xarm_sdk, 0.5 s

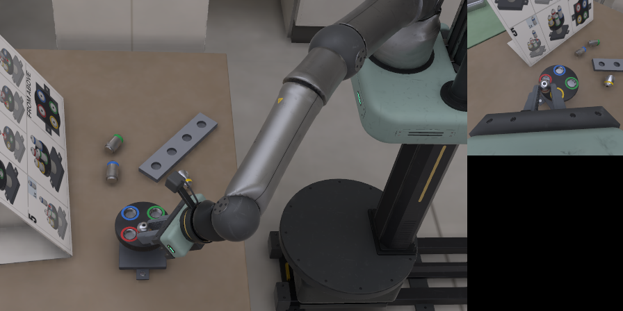R 602 499 118, 60 -37 -71, -53 -85 0, 22. Camera 614 1301 1273, -11 -64 -76, -99 7 9
arm.set_servo_cartesian([602.2, 499.4, 117.9, -179.8, -45.0, -32.1])
arm.set_gripper_position(174)

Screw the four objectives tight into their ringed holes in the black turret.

arm.set_servo_cartesian([628.0, 482.6, 98.4, -179.6, -45.0, -32.1])
arm.set_gripper_position(107)
